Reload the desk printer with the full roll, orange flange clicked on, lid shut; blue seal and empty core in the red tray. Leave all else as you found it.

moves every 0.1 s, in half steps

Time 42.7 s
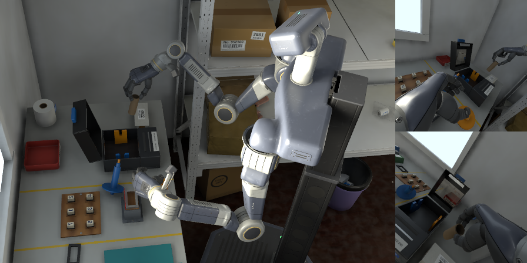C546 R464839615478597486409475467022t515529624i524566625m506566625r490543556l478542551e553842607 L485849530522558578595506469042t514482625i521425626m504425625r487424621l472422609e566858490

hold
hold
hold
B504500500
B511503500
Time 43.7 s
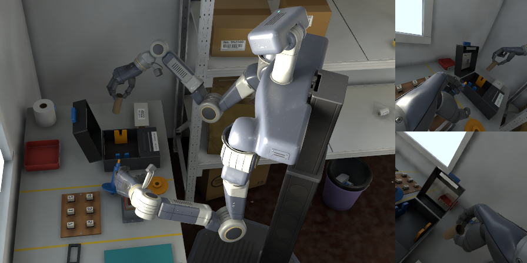C546 R446839616478597486409475466022t515529624i524566625m506566625r490543556l478542551e534842608 L467849530522558578595506469042t514482625i521425626m504425625r487424621l472422609e548858489

R501498499 B553516500
B556517500
B557517501
B557517501
L503498500 B555516500
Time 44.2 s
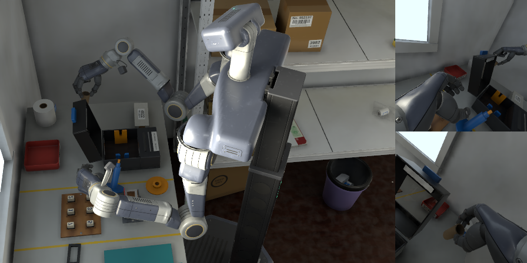C546 R414839616479597486409475466022t515529624i524566625m506566625r490543556l478542551e503842609 L435849531522558578595505469042t514482625i521425626m504425625r487424621l472422609e517858490

B552516500
B547514500
L506498500500500500500 B540512501
B533510500
L506496500 B525508500
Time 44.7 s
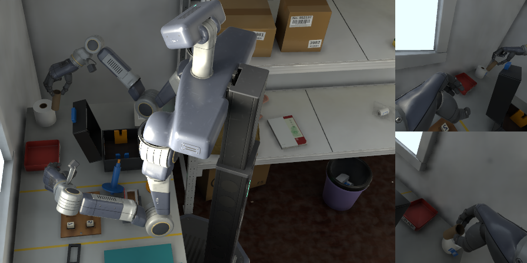C546 R389839617479597486409475466022t515529624i524566625m506566625r490543556l478542551e478842609 L410850532522558578595505469042t514482625i521425626m504425625r487424621l472422609e491858491

B517505500
B508502500
hold
hold
hold
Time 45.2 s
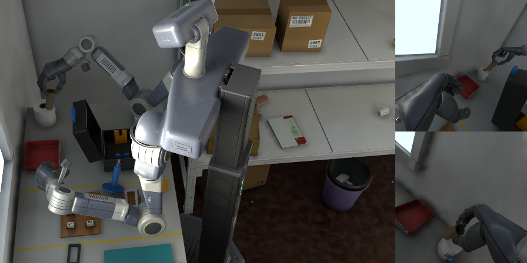C546 R384839617479597486409475466022t515529624i524566625m506566625r490543556l478542551e473842610 L405849532522558578595505469042t514482625i521425626m504425625r487424621l472422609e487858491

hold
hold
hold
hold
hold
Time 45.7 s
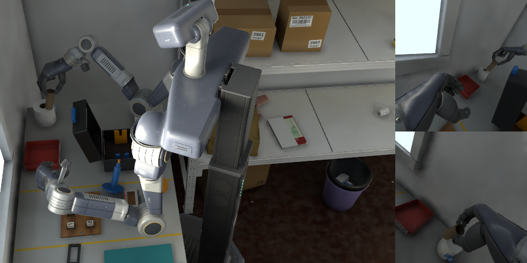C546 R384839617479597486409475466022t515529624i524566625m506566625r490543556l478542551e473842610 L405849532522558578595505469042t514482625i521425626m504425625r487424621l472422609e486858490

R503508500498496504500
R500516497495490507500
R499522484491484511500
R497524467488478516500
R495524453488474519500
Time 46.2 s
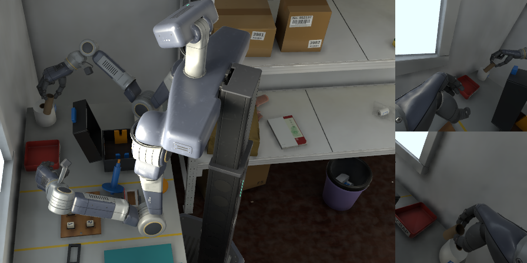C546 R384843615474594479415467460022t515529624i524566625m506566625r490543556l478542551e476845609 L405849532522558578595505469042t514482625i521425626m504425625r487424621l472422609e486858490

R494518446486474521500
R495518445486474521500
R494518446488472519500
R493518444486472518500
R493518444485474519500
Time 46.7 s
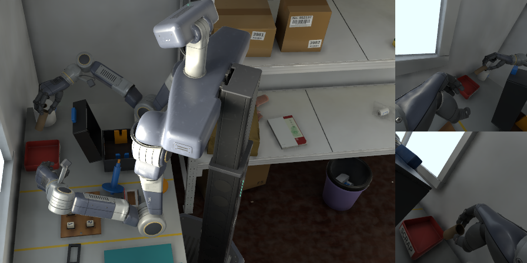C546 R381849598465584458437446444022t515529624i524566625m506566625r490543556l478542551e478846607 L405849532522558578595505469042t514482625i521425626m504425625r487424621l472422609e486858490

R493518444486474521500
R493518444488474519500
R492522450488476516500
R493530457489480515500
R496542469492488510500
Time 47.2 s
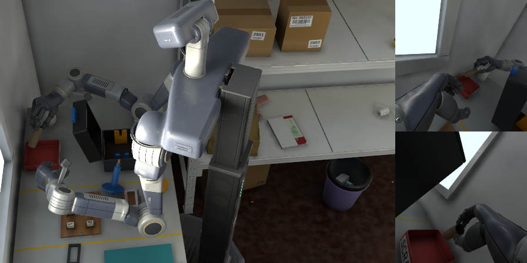C546 R378855583463572441461431440022t515529624i524566625m506566625r490543556l478542551e475844605 L405849532522558578595505469042t514482625i521425626m504425625r487424621l472422609e486858490

R497552481498494504500
R499552490
R499544496
R500530497
R503516500t502511497i499493498m500495499
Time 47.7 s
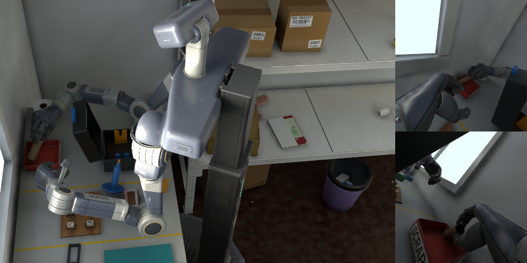C546 R377867580464571439464429439022t515529624i524566625m506566625r490543556l478542551e474843605 L405849532522558578595505469042t514482625i521425626m504425625r487424621l472422609e486858490

Rt501504499i500498499m500498499
R501500501t500499500i500501500m500501500
Rt500498500i500502500m500502500
Rt500497500i500503500m500503500
Rt500496500i500504500m500504500
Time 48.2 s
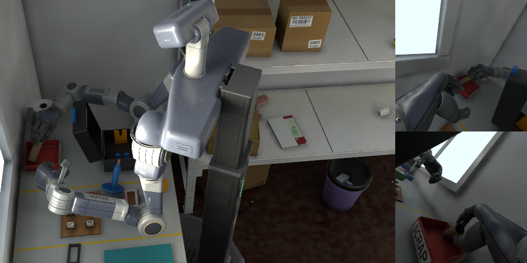C546 R376868580464571440463430439027t516526624i524569625m507568625r490543556l478542551e474843606 L405849532522558578595505469042t514482625i521425626m504425625r487424621l472422609e486858490

Rt500492500i500507500m500507500r500498504l501498503
Rr500499504l500499503
Rr500498507l500499504
Ri499501500l500499502
Rr500500504l501497504
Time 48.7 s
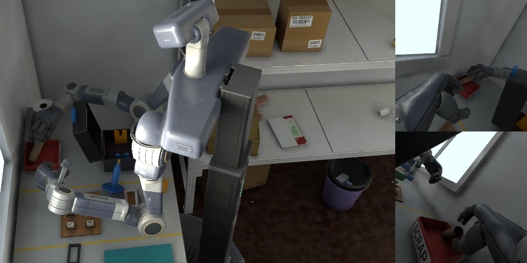C546 R376868580464571440463430439041t516519624i524575625m507575625r490541561l478541554e474843606 L405849532522558578595505469042t514482625i521425626m504425625r487424621l472422609e486858490

Rr500500502l501498503
Rt499500500r500500502l501499503
Rr500500502
Rr500500502
Rl500501501
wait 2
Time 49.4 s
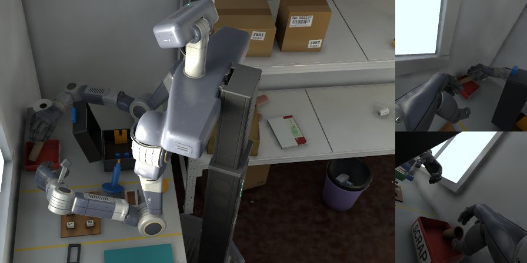C546 R376868580464571440463430439042t515518624i523575625m507575625r490541566l479539559e474843606 L405849532522558578595505469042t514482625i521425626m504425625r487424621l472422609e486858490

R504500499
hold
hold
hold
R504488504
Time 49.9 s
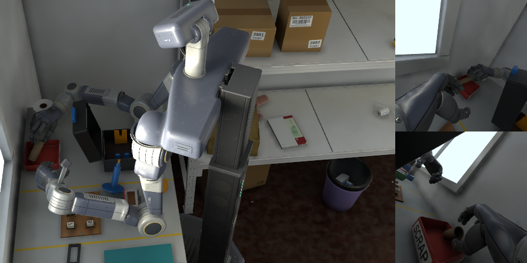C546 R377868580464571440463430439042t515518624i523575625m507575625r490541566l479539559e474843605 L405849532522558578595505469042t514482625i521425626m504425625r487424621l472422609e486858490

R508476512t500495500i500505500m500505500
R512462525500504497500t500487500i500513500m500513500
R511450539503510494500t500479500i500521500m500521500
R501442564508522485500t500477500i500520501m500523500
R492442583512534475500
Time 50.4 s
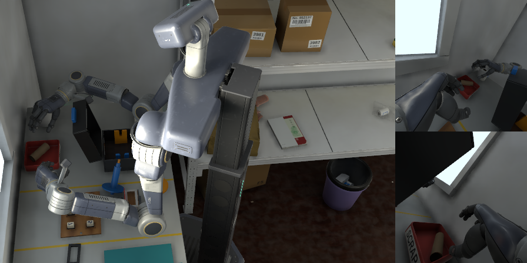C546 R378858589463575445454434441081t515499624i524596626m507595625r490541566l479539559e476845607 L405849532522558578595505469042t514482625i521425626m504425625r487424621l472422609e486858490

R486450589517542468500i500507500
R485464584520548466500
R485482570520550466500
R489496556520550466500e486488497
R489504548521550464500e479484492
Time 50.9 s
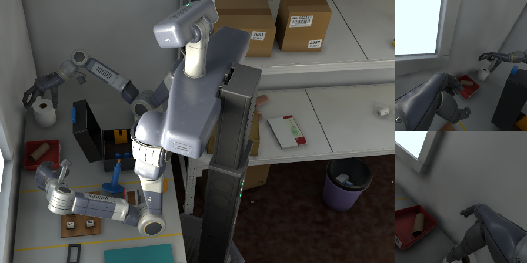C546 R374851611472593474415464461095t515491624i523601626m507603625r490541566l479539559e474843609 L405849532522558578595505469042t514482625i521425626m504425625r487424621l472422609e486858490

R488508546521548464500
R487510545520548466500
R488510543518546467500
R493508534515536475500
R496504522511524485500
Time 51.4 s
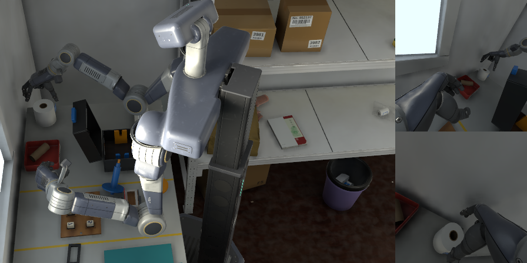C546 R372854623496600497400496497095t515491624i523601626m507603625r490541566l479539559e467837609 L405849532522558578595505469042t514482625i521425626m504425625r487424621l472422609e486858490

R499502511506512492500
hold
hold
hold
R501510499
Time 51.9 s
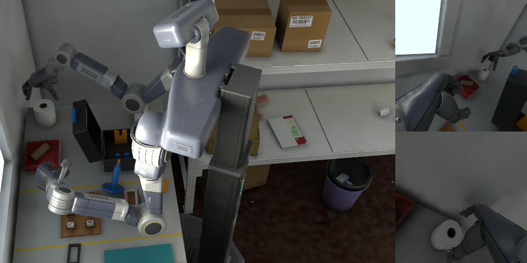C546 R372854625500600500400500502095t515491624i523601626m507603625r490541566l479539559e466835609 L405849532522558578595505469042t514482625i521425626m504425625r487424621l472422609e486858490

R501524499
R503542500
R503552500499498501500
R501550501
R501540501
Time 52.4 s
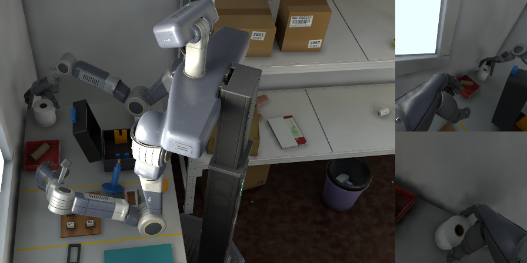C546 R371866624500600500400500501095t515491624i523601626m507603625r490541566l479539559e469839609 L405849532522558578595505469042t514482625i521425626m504425625r487424621l472422609e486858490

R503526500
R503514500
R503506500
Ri500502499
Ri500503499
Rt500505500i500504499m500495500
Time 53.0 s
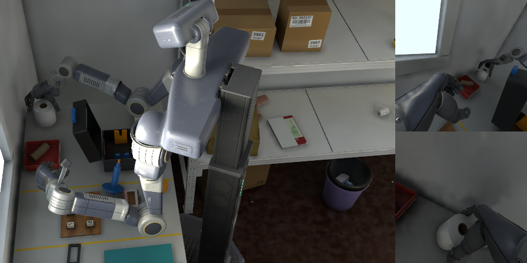C546 R371870624500600500400500501096t515491624i523601626m507603625r490541566l479539559e470840609 L405849532522558578595505469042t514482625i521425626m504425625r487424621l472422609e486858490

Rt500513500i500504499m500488500
Rm500488500
Rt500511500m500488500
Rt500505501i500494502m500498500r500500499
Rt501518501i500488503m500493500r500500497l500500498
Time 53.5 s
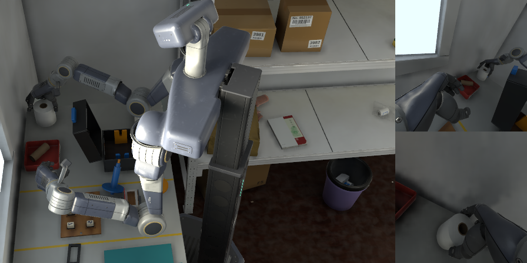C546 R371870624500600500400500501082t515501624i523604625m507592625r490541566l479539559e470840609 L405849532522558578595505469042t514482625i521425626m504425625r487424621l472422609e486858490

Rt502530499i499482503m499487499
Rt502532498m499485499r500500497l501500497
R503496500t501532497i499487501m499482498r500500497
R503488500t501532497m500482498r500500497l501501498
R503472500r500500497l500500498
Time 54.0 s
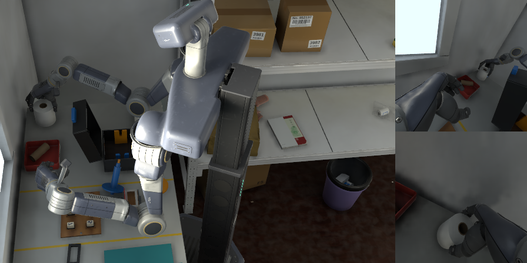C546 R372869624500600500400500501074t515504625i523594627m506593625r490541562l479539556e470840609 L405849532522558578595505469042t514482625i521425626m504425625r487424621l472422609e486858490

R507444502i500491501r500500497l500500498
R515422502
R538412506r500501497l500501498
R555414510
R555432510
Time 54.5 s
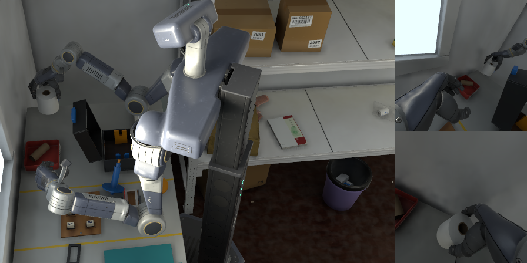C546 R378851625499600500400499501074t515504625i524594627m506593625r490541558l479540553e469839609 L405849532522558578595505469042t514482625i521425626m504425625r487424621l472422609e486858490

R542452508t500532497r499501498l500501498
R525474504500502497500
hold
R501496499500500500500
hold
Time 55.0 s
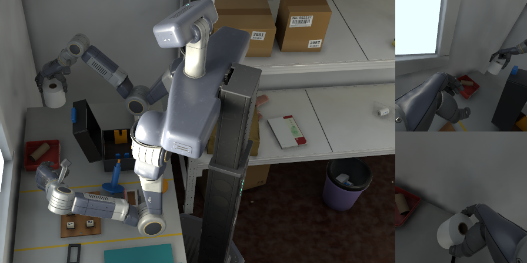C546 R384844626500600500400500502074t515504625i524594627m506593625r490542556l478541551e469839610 L405849532522558578595505469042t514482625i521425626m504425625r487424621l472422609e486858490

B499500500
B494498500
B485495500
B474491501
B463488501
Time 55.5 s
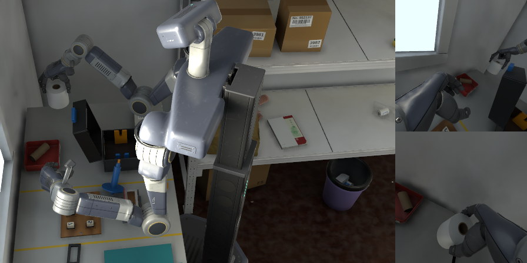C546 R389845626500600500400500502074t515504625i524594627m506593625r490542556l478541551e475839609 L411850532522558578595505469042t514482625i521425626m504425625r487424621l472422609e493858491

B454486501
B447484500
R503498500 B442481501
B439480501
B438480501
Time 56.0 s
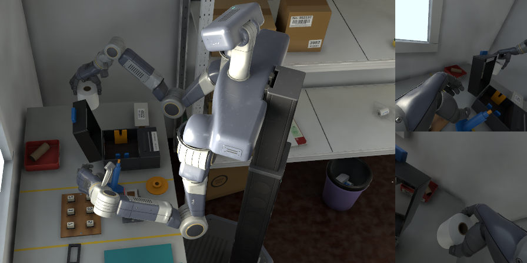C546 R420844625500600500400500502074t515504625i524594627m506593625r490542556l478541551e506839609 L442849531522558578595505470042t514482625i521425626m504425625r487424621l472422609e524858490

B438480501
B440481501
B445482501
B451484501
B459487501
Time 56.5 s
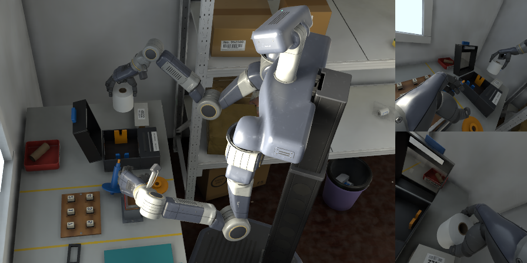C546 R454844625500600500400500501074t515504625i524594627m506593625r490542556l478541551e538839609 L476849530521558578595506470042t514482625i521425626m504425625r487424621l472422609e557858490

B468490501
B478493500
B489496500
hold
hold
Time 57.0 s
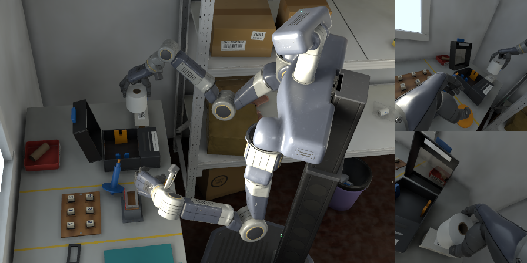C546 R464844625500600500400500501074t515504625i524594627m506593625r490542556l478541551e549839609 L486849530521558578595505470042t514482625i521425626m504425625r487424621l472422609e568858489

hold
hold
hold
hold
hold
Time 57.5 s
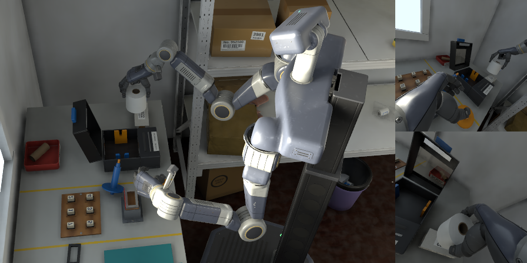C546 R464844624500600500400500501074t515504625i524594627m506593625r490542556l478541551e549839609 L486849530521558578595505470042t514482625i521425626m504425625r487424621l472422609e568858490

hold
hold
L500500500
L483504502
L462512505501500499500
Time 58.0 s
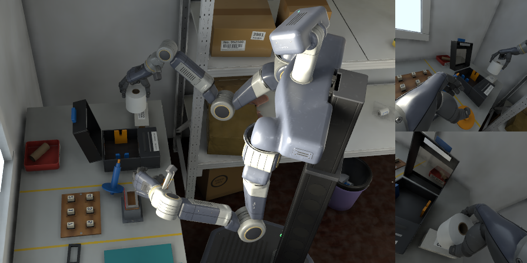C546 R464844625500600500400500501074t515504625i524594627m506593625r490542556l478541551e549839609 L484850531521558578595505470042t514482625i521425626m504425625r487424621l472422609e566858488

L440522509502500496500
L422528509502500496500
Rt499532496m501482498r500501500 L415530510500500497500
L413532512500500497500
L413532512502500496500
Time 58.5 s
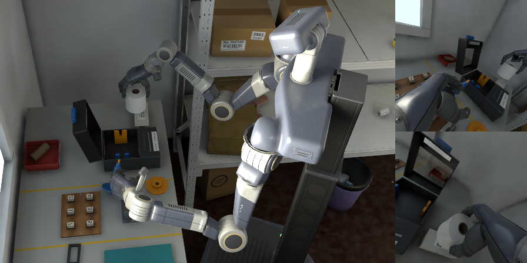C546 R464844624500600500400500501074t514504625i524594627m507593625r490542556l478541551e549839609 L463857533525557578595502469042t514482625i521425626m504425625r487424621l472422609e550851475

R504496499 L420530513e424466482
R502494485496500501500t502532497i498491501 L445530523501498499500
R502488466490502504500 L473532533
R503480441483502508500 L494528535
R504476418477504510500 L509520530t501494500i500505500m500504500r501504500l500504500
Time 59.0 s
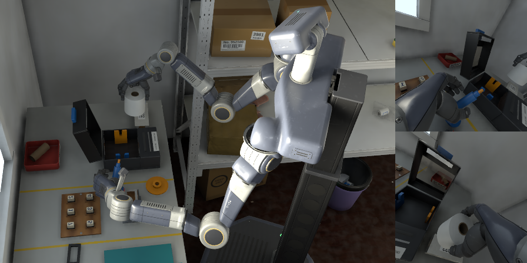C546 R463843619498600495400498502074t513504625i524594627m507593625r490543556l478541551e549840606 L450865539526555579595500469042t514482625i521425626m504425625r487424621l472422609e538847475

R502474404474504513500 L510514520t501486500i500513500m500512500r501512500l500512500
R500472400472504514500 L506508513i500513500m500512500
R500474400473504511500 Lt500495500i500506500m500505500r500507500l500507500
R499476401473504511500t503532497i498492501 Lt500491497i499505498m500501499r500506500l500506500
R499486401471504513500 L504500502t501481493i499509496m500503498l500504500
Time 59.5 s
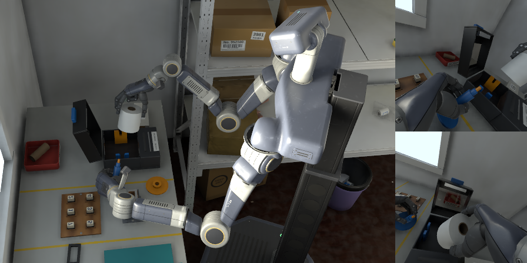C546 R462836589485594469401487508074t514504625i523594627m507593625r490543556l478541551e554843596 L451868543525555579595500469021t515471625i521435626m504435625r488436621l472434609e539848477

R499498401471504513500 Lt502472489i499514495m500506497l500503500
R497510405473504511500 Lt502472489i500516495m501507498r500504499l500501500
R497518414477502510500 Lt502473489r500506498
R497520438484502506500 Lt501481493i500514496m501505498r500505498
R499516463491502505500 Lt500482494i499512496m500504498
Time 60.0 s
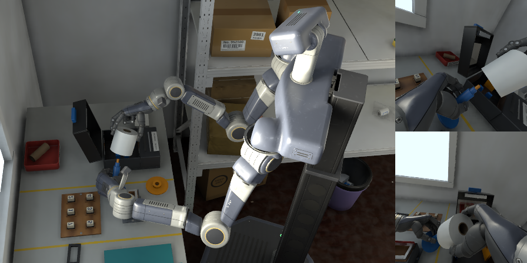C546 R460839565476584451403480514074t514504625i523594627m507593625r490543556l478541551e562848590 L451868543525555579595500469018t516468624i522435625m504435625r487437622l472437609e539848477

R501506486 Lr501504499
hold
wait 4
R503496503
hold
R503496503t503532497i499492501m499481499
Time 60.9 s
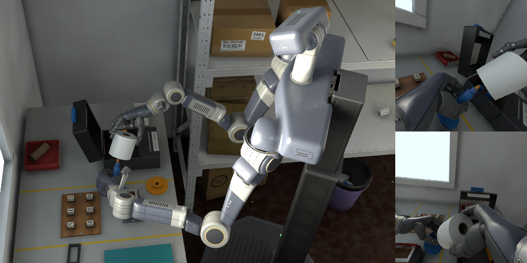C546 R459840562474582449403479516074t514504625i523594627m507593625r490543556l478541551e563848589 L451868543526555579595500469018t516469624i521435625m504436624r488437622l472437609e539848477

hold
hold
R499506499499498499500
R495516494
R496520490499500501500
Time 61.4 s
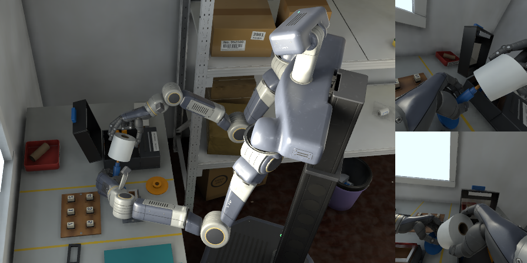C546 R458843561475582449403480515074t515504625i523594627m506593626r490543556l478541551e563848589 L451868543526555579595500469018t516469624i521435625m504436624r488437622l472437609e539848477

R502520487497500503500 Lt499481494
R505518487498502504500
R505514490500504506500
R505512490
R503510494
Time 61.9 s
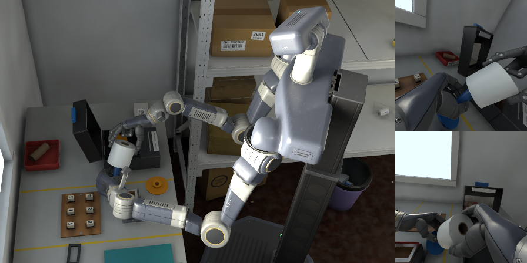C546 R458848558472581449404477517074t515504625i523594627m506593626r490543556l478541551e567850589 L452868543526555579595500469018t516469624i521435625m504436624r488437622l472437609e539848477

R502508496
R502506496
R500504497t501532497
R496502498 Lt498481493m500503499r500504498
R492498500499498499500
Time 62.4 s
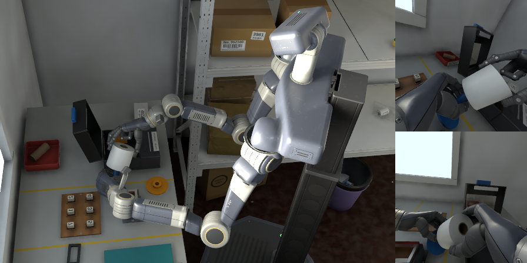C546 R457850556472581448404477516074t515504625i523594627m506593626r490543556l478541551e567850589 L451868543526555579595500469018t516469624i521435625m504436624r488437621l472437609e539848477

R489496502500496494500
R489498502501492489500
R489498502499490484500 Lt498480493i500514496m500505499
R490498501498490483500 Lt499477491i499516495m500506498
R493498501499490484500 Lt498483494i500513496m500504498
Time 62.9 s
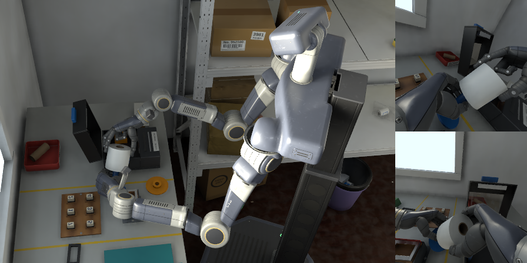C546 R454851556488583446401491508074t515504625i523594627m506593626r490543556l478541551e558845589 L451868543526555579595500469018t516468624i521435625m504435625r488437621l472437609e539848477

R497498500
Rt500532497m501481498 Lm500504499
R504496502500500500500 Lt497482494i499512497
R504496502
hold
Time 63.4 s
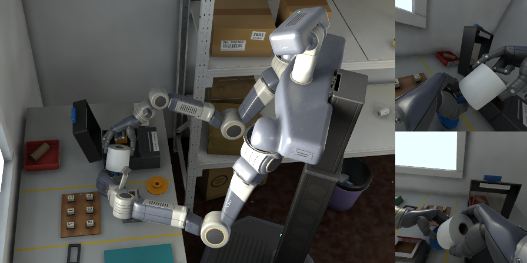C546 R454851556491584446400493507074t514504625i523594627m506593626r490543556l478541551e556843589 L452868543526555579595500469018t515469624i521435626m504436625r488437621l472437609e539848477

Lt498480493i499512496
Lt499477491i499514495m501505498
R501498501 Lt499474490i500515495m501506498
Lt499473489i500516494r501505498
Lt499477491i500514495m500505498
Lt498481493i499512496m500504498r501504498
Lt498478492i499514496m500505498
Lt498482494i499511497m500504499r500503499
Lt499491497i500506498m500502499r500502500
L503498500t501500500i501500500m500501500r500500501
L502494496t500501500i500499500m500499500r500499500l500498500
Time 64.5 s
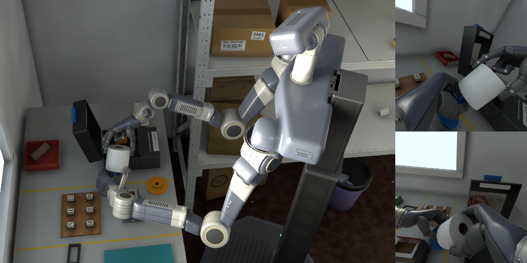C546 R454851556491584446400493507074t514504625i523594627m506593626r490543556l478541551e556843589 L451868543526555579595500469019t516469624i521435625m504435625r488437621l472437609e539848477

L499490490t500502500i500497500m500497500r500497500l500497500
L496484484t499503500i500497500m500496500r500496499l500495500
L496478474t499509500i500492500m500492500r500491500l500489500
L493474469t499517500i500485500m500485500r500486500l500484500
Rt503532497 L492474467t499523500i500478500m500478500r500477501l500480500
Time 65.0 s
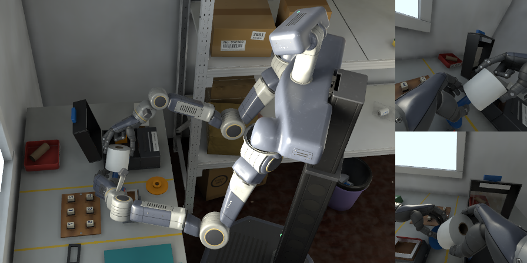C546 R454851556491584446400493507074t513504625i523594627m506593626r490543556l478541551e556843589 L450864538526555579595500469038t515478624i521425626m504426625r488427621l473426610e537847474

R503502497 L491478470t500527500i500475500m500474500r500478502l500479497
R502510493 L494480476t500525499i500480500m500476500r500475500l500481494
R501518486501500501500 L498486486m500485500
R501528480 Li500494499
R500534476 Ll499493497
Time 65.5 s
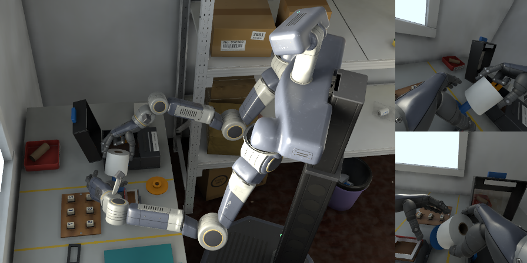C546 R453856553490584447401492507074t514504625i523594627m506593626r490543556l478541551e557844588 L448860532526555579595500469096t515510623i522398625m504396625r488396622l473403606e536845472

R500536473501500501500 Ll499493497
R500530476
R499526482
R499518487
R502510493
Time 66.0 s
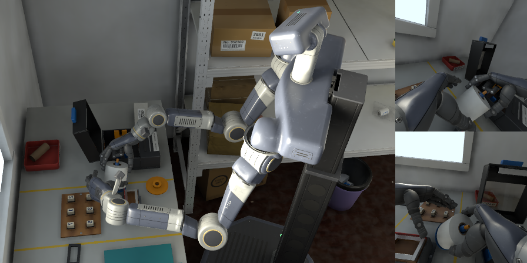C546 R452865547490585448401492506074t514504625i523594627m506593626r490543556l478541551e558844587 L448860532526555579595500469096t515511623i522396625m504396625r488396622l472397603e536845472

R502504496t501516500i500496501m500490500
R503500500500502500500t499500500i500499500m500499500
Rt500498500i500501500m500501500
R504496502500500500500t500498500i500503500m500503500
Rt501498500i500504500m500504500
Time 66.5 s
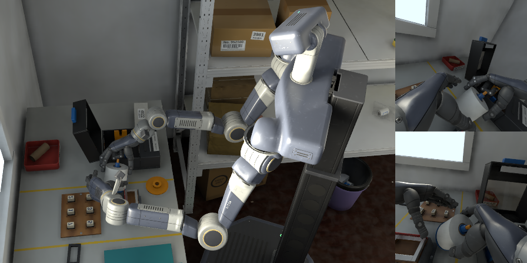C546 R452865546489585448401492507078t514501625i523595627m506594626r490543556l478541551e559845587 L448860532526555579595500469096t515511623i522396625m504396625r488396622l472397603e536845472

hold
hold
R501500501
hold
hold
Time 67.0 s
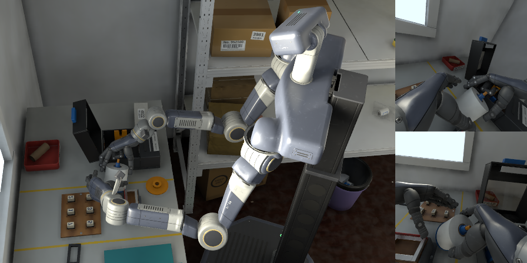C546 R452865546490585448401492507084t514499625i523599627m506597626r490543556l478541551e558844587 L448860532526555579595500469096t515511623i522396625m504396625r488396622l472397603e536845472

hold
R504488507
R506476516
R510456529i500499500
R517442536503498500500t500503500i500502499m500498499r500498510l501498509e496496501
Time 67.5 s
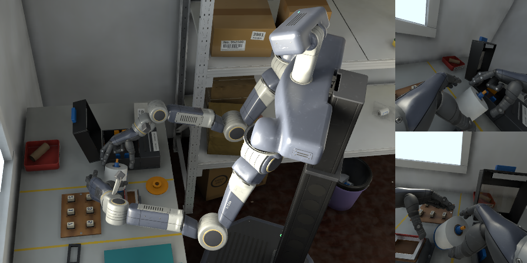C546 R453860549490585448401492507083t515499625i523598627m506597626r490543556l478541551e558844587 L448860532526555579595500469096t515511623i522396625m504396625r488396622l472397603e536845472

R537442531511490501500t500510500i500494499m500490499 L506496503497498500500
R560454518523482501500t500510500i500493499 L508494503493494501500e510500493
R582476504534474502500t500510500i500491499m500488500 L511490506491488502500e519506494
R598496489540468502500t500509499i500491499m500488500 L512486508490484504500
R599522475542464502500t500509500i500490500m500488500 L511488506490486504500
